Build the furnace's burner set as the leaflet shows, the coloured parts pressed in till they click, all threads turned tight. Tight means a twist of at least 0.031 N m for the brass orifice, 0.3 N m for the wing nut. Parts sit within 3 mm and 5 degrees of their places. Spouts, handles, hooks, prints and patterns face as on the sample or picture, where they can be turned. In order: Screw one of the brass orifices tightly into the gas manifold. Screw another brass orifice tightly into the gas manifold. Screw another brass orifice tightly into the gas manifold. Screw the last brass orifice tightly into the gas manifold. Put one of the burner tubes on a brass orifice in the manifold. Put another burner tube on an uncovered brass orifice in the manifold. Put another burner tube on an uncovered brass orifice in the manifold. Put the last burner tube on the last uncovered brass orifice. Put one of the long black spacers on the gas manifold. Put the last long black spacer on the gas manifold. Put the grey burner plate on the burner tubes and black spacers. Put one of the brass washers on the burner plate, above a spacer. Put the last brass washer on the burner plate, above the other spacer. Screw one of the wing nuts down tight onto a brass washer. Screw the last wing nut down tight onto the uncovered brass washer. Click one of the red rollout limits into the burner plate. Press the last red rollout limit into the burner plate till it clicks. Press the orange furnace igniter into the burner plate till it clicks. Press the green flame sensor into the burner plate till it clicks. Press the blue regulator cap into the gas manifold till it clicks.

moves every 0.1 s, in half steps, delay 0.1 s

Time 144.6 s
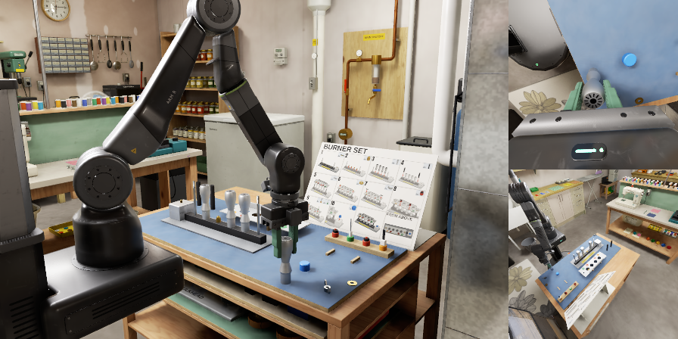C513 R517610491500600500583500556035e478467493

R497492503
R495480506
R487464521
R476452540500502500500
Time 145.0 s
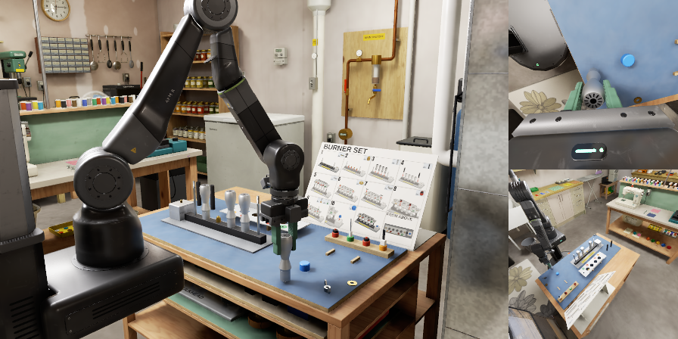C513 R517607492500600500583500555035e476466493

R465444559
R457442568
R455442574500502500500
R455442577
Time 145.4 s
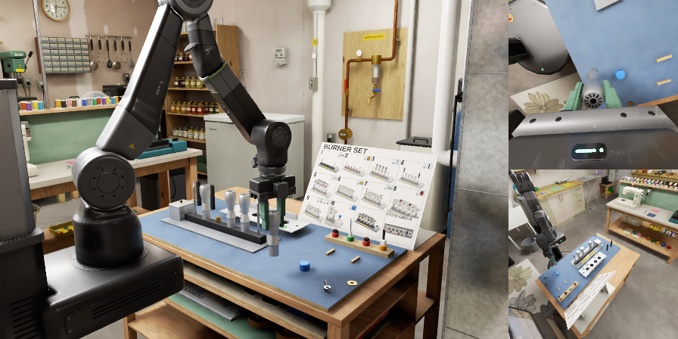C513 R508594507500600499584500554035e459457496

R455444580502502501500
R454448581
R454450581502502501500
R454452581
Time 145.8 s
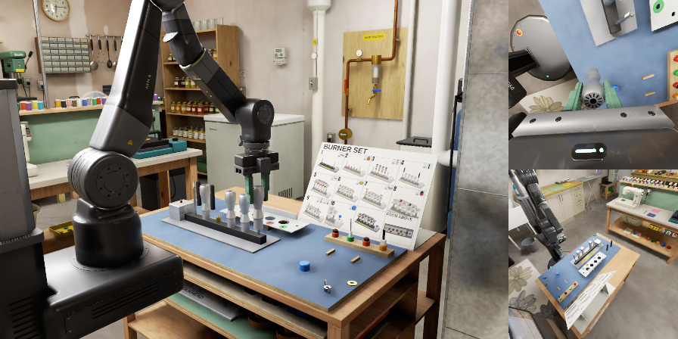C513 R498582525500600500585500553035e445453497

R452454583500504500500
R452456583
R453460586502502501500
R453464586502502501500
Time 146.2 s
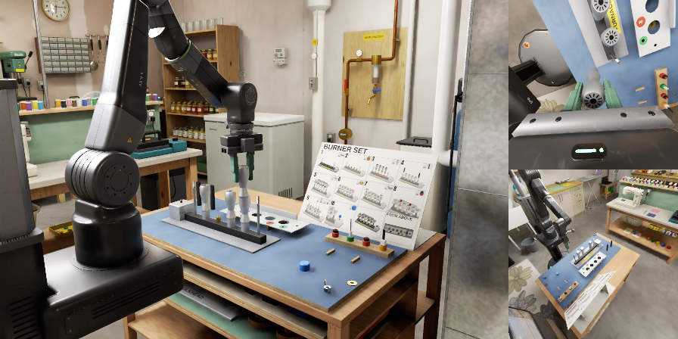C513 R488573543500600499586500551035e437451498

R451468587
R450472589502502501500
R450482589502504501500
R450494589
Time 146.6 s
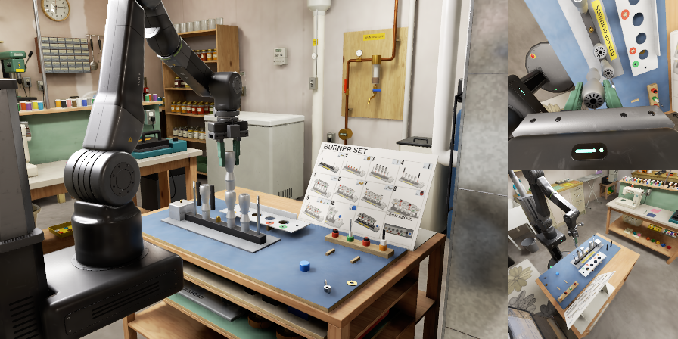C513 R477567563500600499587500549035e433452504

R454508581
R460526568500502500500
R471548549
R482568530
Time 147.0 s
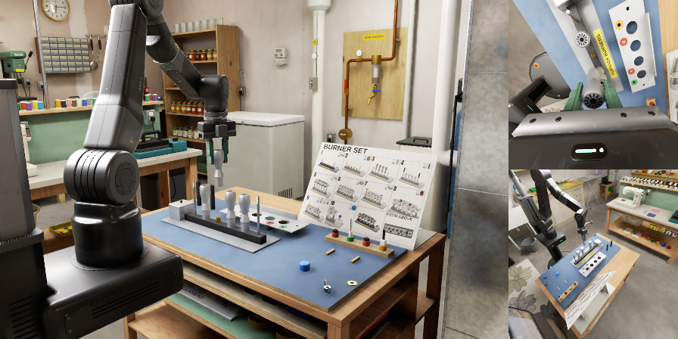C513 R469571577500600499587500548035e432455513

R491580513503500500500
R497584503
R500574497
R501552496
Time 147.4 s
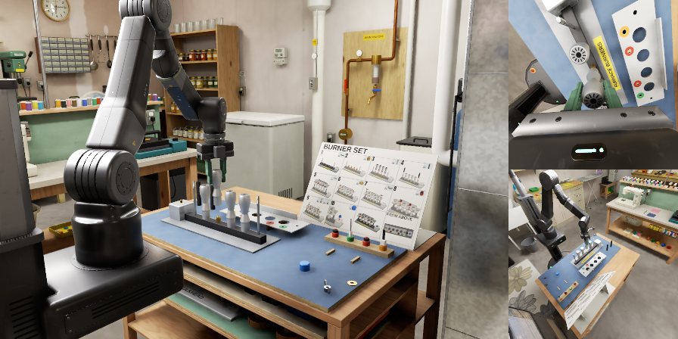C513 R467591580500600500588500548035e434464527

R500528497
R500510497
hold
hold
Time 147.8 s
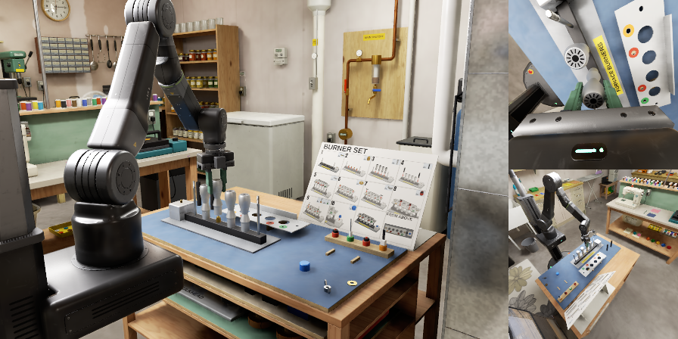C513 R467595580500600500588500548035e435465530

hold
hold
hold
R501498496
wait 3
R500506497
R501514496
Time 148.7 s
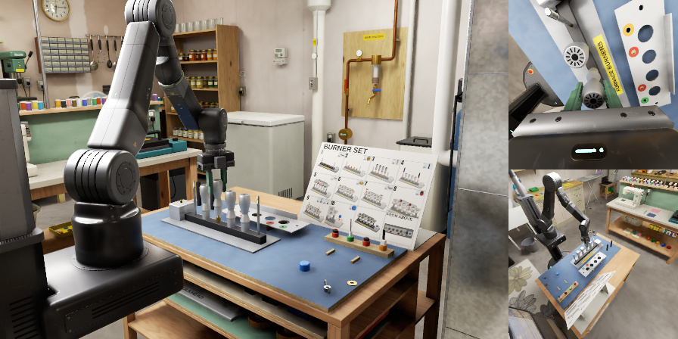C513 R467595580500600500588500548035e435465530

R501514496
R500510497
R500506497
R498504499
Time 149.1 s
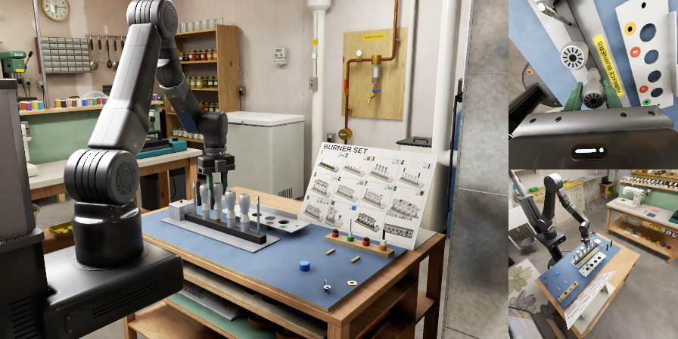C513 R467599580500600500588500548035e436467532

R497502497
R495502496
R498502493
R502500494
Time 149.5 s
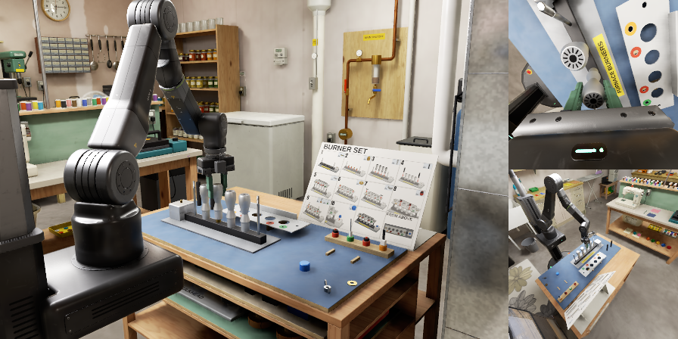C513 R467599580500600500588500548035e436467532

R504496495
R505496497
R504498501
R502498501
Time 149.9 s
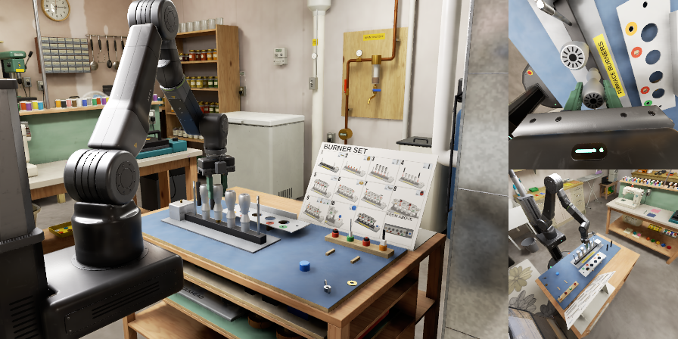C513 R468599580499600501588500548035e437467532

R500498500
R498500496
R498506496
R500510497
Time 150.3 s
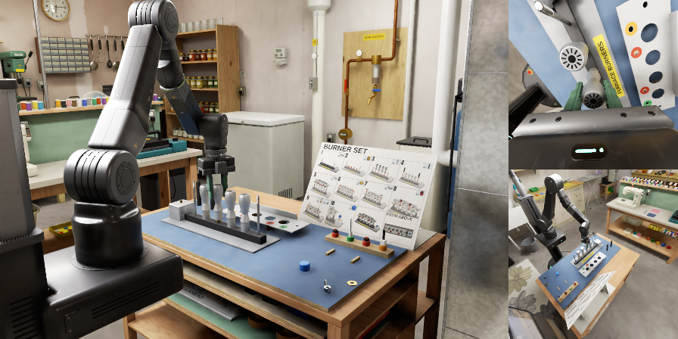C513 R467600580500600500588500548035e436467532

R500510497
R500508497
hold
hold
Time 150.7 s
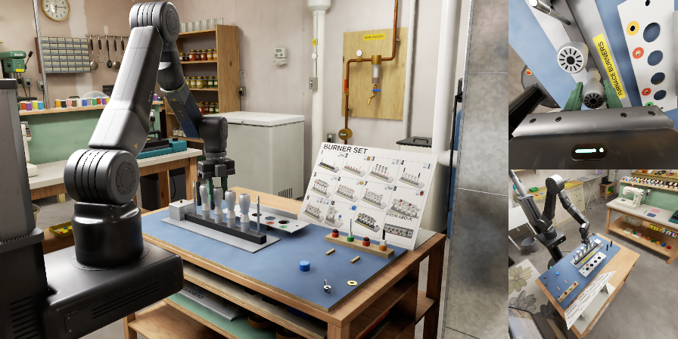C513 R467602580500600500588500548035e437469534

R500500497500500500510
R500500497500500500509
hold
hold
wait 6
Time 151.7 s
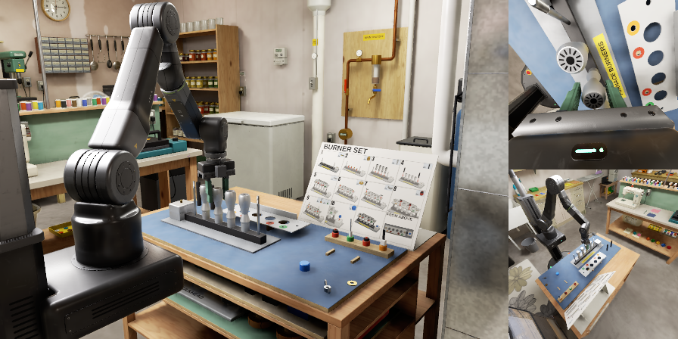C513 R467602580500600500588500548044e437469534

R500494497
R500478497
R500460497
R499444502
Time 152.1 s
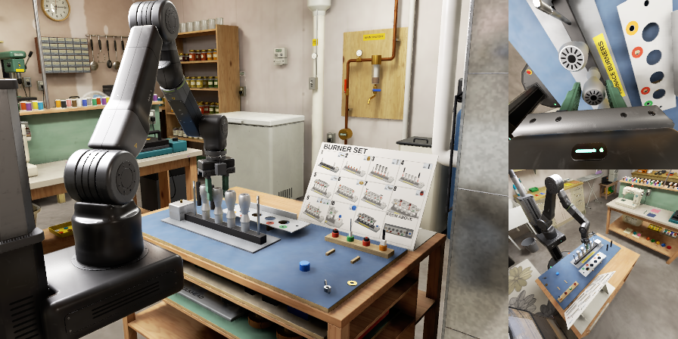C513 R467598579500600500587500548044e436467531

R498436509
R495444527
R489458549
R484474574
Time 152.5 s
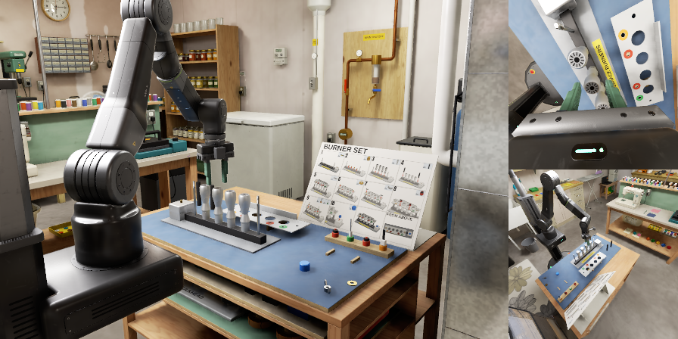C513 R467587584500600500588500548044e434463527

R481488592
R481502599500502500500
R479510601
R481518599
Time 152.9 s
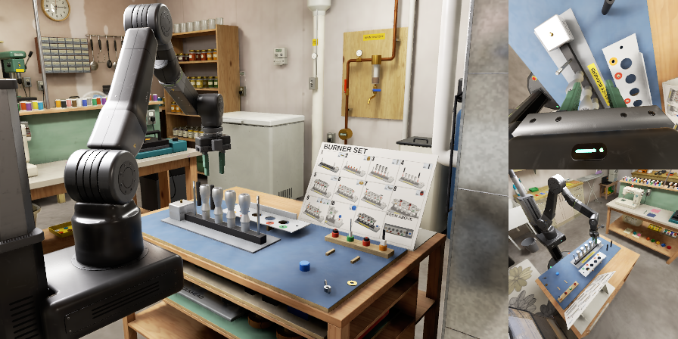C513 R462586607500600500588500548044e432472539

R481524599
R480528596
R481532592
R486536575
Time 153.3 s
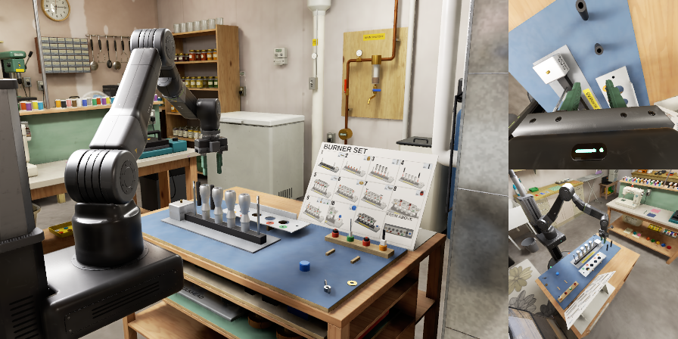C513 R458592629500600499588500548044e430487554

R489536556
R494532532
R498526511
R500514500
